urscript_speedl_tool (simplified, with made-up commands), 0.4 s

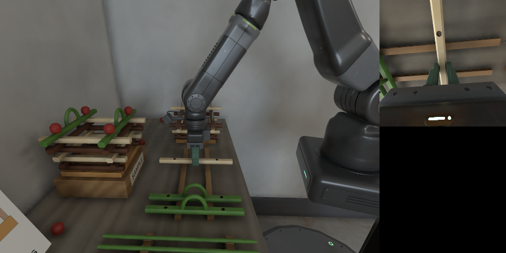R 15 356 538, 0 100 0, 5 0 100, 17. Base. Camera 397, -1 40 92, 100 1 0

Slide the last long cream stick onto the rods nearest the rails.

speedl(in_tool([0.002, 0.142, -0.189, 0.00, 0.00, 0.00]), a=5)
rq_move(232)
set_base([0.000, 0.000, 0.000])
